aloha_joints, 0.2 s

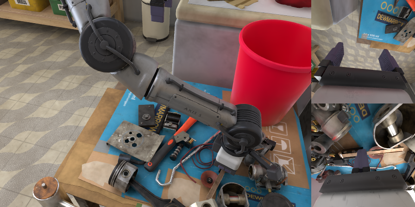R joints 30 25 -29 46 38 -69 19, 529 -393 53, 0 0 -100, -29 -96 0, 0. L joints 42 10 -85 121 45 -109 101, 252 -44 289, 0 0 -100, 0 -100 0, 94. Torso joints 376. Base. Camera 435 -753 639, -19 66 -73, 96 28 0
[0.726, 0.178, -1.475, 2.120, 0.794, -1.903, 1.764, 1.00, 0.517, 0.444, -0.514, 0.808, 0.655, -1.198, 0.325, 0.00, 0.376, 0.000, 0.000, 0.000]

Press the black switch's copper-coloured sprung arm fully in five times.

[0.726, 0.178, -1.476, 2.121, 0.794, -1.903, 1.764, 1.00, 0.523, 0.427, -0.515, 0.761, 0.653, -1.167, 0.309, 0.00, 0.376, 0.000, 0.000, 0.000]
